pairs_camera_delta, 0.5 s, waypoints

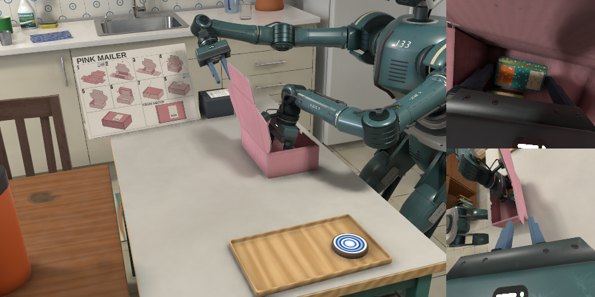R 2 -235 1626, 37 89 -28, -93 35 -13, 31. L 156 30 1523, -26 90 35, -28 -41 87, 108. Base. Camera 1515, -4 -90 -43

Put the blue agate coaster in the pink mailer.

L: position x=-3 y=-79 z=-45 rotation rx=-0.1 ry=+1.2 rz=+0.4 | base forward=+0 left=+0 turn_left=+0.0
